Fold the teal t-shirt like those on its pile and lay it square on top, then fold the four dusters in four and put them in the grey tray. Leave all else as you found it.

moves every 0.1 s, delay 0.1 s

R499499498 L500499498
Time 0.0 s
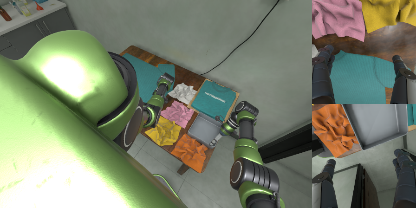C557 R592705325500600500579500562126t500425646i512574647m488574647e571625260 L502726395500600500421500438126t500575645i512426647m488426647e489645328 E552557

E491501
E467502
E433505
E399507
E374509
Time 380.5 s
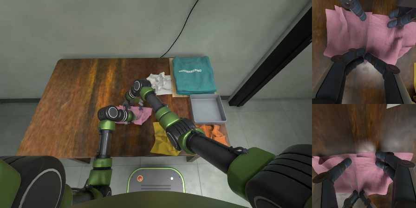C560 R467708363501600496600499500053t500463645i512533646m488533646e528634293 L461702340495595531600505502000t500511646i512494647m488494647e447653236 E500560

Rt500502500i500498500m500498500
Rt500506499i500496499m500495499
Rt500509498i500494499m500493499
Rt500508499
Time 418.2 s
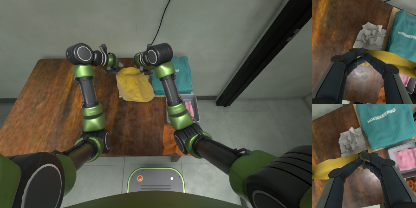C560 R491637380501591542597509479000t500491646i512503647m488503647e539637289 L452637380500591542597491520000t500507645i512495646m488495647e444642286 E500560

hold
R501500498
hold
hold
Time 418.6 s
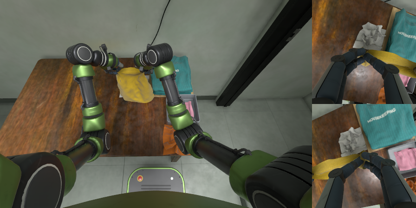C560 R491637380501591542597509479000t500491646i512503647m488503647e539637289 L452637380500591542597491520000t500507645i512495646m488495647e444642286 E500560

hold
hold
hold
hold
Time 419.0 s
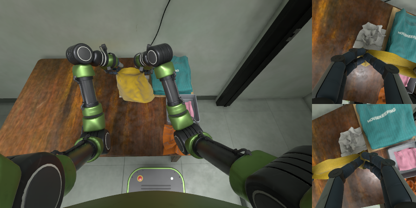C560 R491637380501591542597509479000t500491646i512503647m488503647e539637289 L452637380500591542597491520000t500507645i512495646m488495647e444642286 E500560

hold
hold
hold
R501499503 L500499503
R500499507 L499499507
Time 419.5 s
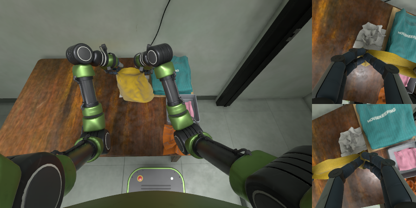C560 R491637380501591542597509479000t500491646i512503647m488503647e539637289 L452637380500591542597491520000t500507645i512495646m488495647e444642286 E500560

R500500512500499501500 L498500512500501500500
R499501515 L498501515
R499502516499499501500 L498502516499501500500
R499502515499499500500 L498503515499501500500
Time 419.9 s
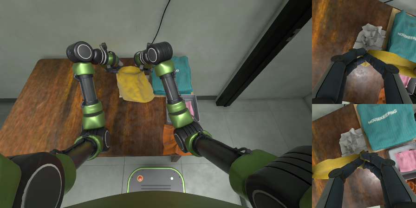C560 R491637384500591541598509480000t500491646i512503647m488503647e538636292 L451637384500591542598491520000t500507645i512495646m488495647e444640289 E500560

R499503512 L498504512
R500505508499499500500 L499505508
R500506503 L499506503499500500500
R501508498499500500500 L500508498
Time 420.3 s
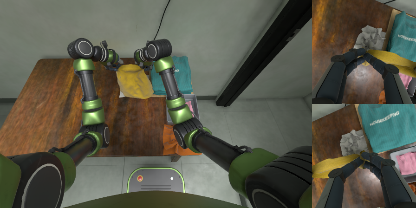C560 R490639387499592540598509481000t500491646i512503647m488503647e538634294 L451639388501591541598491519000t500507645i512495646m488495647e443639291 E500560

R501511494499500500500 L500510494498500500500
R501513491498500500500 L501513491
R501515488 L500515488
R501516486498500500500 L501516486499500500500
